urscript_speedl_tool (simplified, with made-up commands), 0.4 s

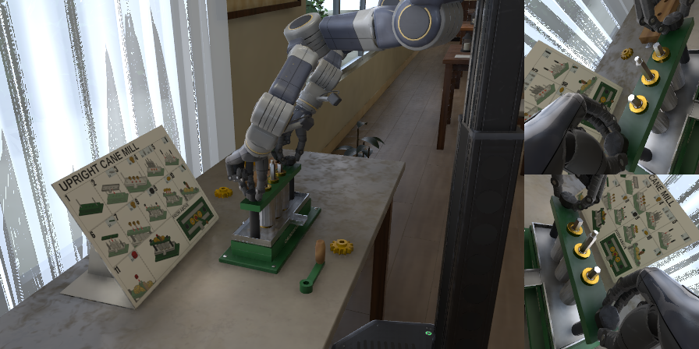R 59 450 1224, 0 100 0, -93 0 -35, 24, tips 14 27 124, 24 67 125, 6 66 125, -10 40 62, -21 39 56. L -35 449 1008, -1 100 -1, 52 0 -86, 24, tips 16 -26 124, 23 -65 125, 6 -65 125, -10 -40 61, -21 -40 56. Base. Camera 622, -1 37 93, 100 3 0

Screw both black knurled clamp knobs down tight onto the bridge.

right: speedl(in_tool([0.000, 0.001, 0.002, -0.01, 0.00, 1.21]), a=5)
right: rq_move(197)
right: set_thumb([-0.011, -0.068, 0.025])
right: set_index([0.005, 0.036, 0.011])
right: set_middle([0.001, 0.034, 0.012])
right: set_ring([0.000, -0.001, 0.005])
right: set_little([-0.001, 0.000, 0.001])
left: speedl(in_tool([0.000, 0.004, 0.000, 0.01, 0.01, 1.23]), a=5)
left: rq_move(224)
left: set_thumb([-0.006, 0.074, 0.026])
left: set_index([0.006, -0.033, 0.010])
left: set_middle([0.001, -0.036, 0.012])
left: set_ring([0.000, 0.000, 0.000])
left: set_little([-0.002, 0.001, 0.001])
set_base([0.000, 0.000, 0.000])
